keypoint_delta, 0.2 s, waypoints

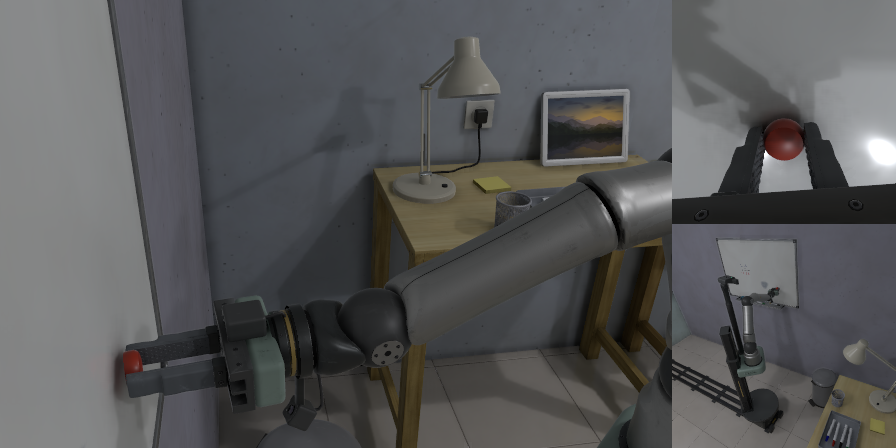R -172 391 456, -96 0 -28, 28 0 -96, 31. Base. Camera 824, 0 47 88, 100 -1 0

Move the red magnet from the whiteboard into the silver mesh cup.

R513499503503501490498501508 B500500500
